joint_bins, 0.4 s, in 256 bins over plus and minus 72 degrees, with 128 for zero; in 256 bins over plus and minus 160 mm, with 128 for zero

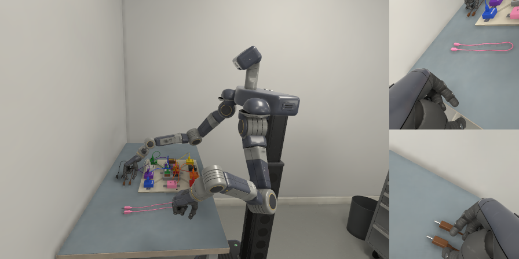R joints 23 46 -52 50 43 -44 13, 663 -140 839, -2 27 -96, 100 6 0, 10, tips 15 29 124, 16 64 125, 6 44 75, -10 40 66, -22 39 59. L joints 91 31 -52 102 65 -103 -47, 361 367 964, -8 -11 -99, -82 57 0, 9, tips 14 -30 124, 15 -64 125, 6 -44 74, -10 -40 66, -21 -39 60. Torso joints 650. Base. Camera 427 1032 1485, -11 -96 -27, -99 10 5

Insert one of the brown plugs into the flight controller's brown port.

124 127 129 119 130 135 125 26 128 128 128 128 128 128 128 128 128 128 128 128 128 128 128 128 128 128 128 128 128 128 24 128 128 128 128 128 128 128 128 128 128 128 128 128 128 128 128 128 128 128
